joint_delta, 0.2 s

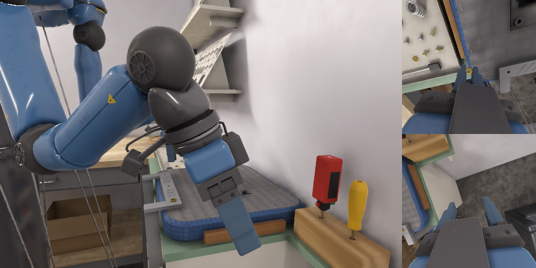R joints 34 21 102 16 -102 -34, 549 -459 200, 42 5 -91, 10 -99 0, 64. L joints -2 -7 122 2 -109 -8, 396 198 99, 9 -3 -100, -19 -98 1, 16. Torso joints 804. Base. Camera 491 -733 368, 3 98 -17, 100 -3 1

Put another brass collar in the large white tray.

R500500499500500500500 L596497484503517405484 B500500500
